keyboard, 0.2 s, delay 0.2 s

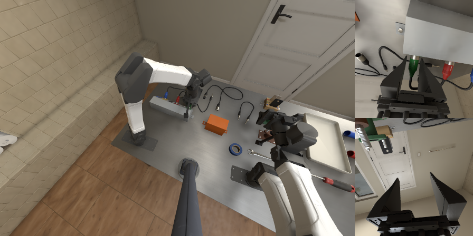R 446 485 311, 26 10 96, -97 4 25, 75. L 76 583 444, 13 93 35, -91 -3 41, 33. Camera 630, 0 85 52, 100 0 0

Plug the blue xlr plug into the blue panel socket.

L> d1 r2
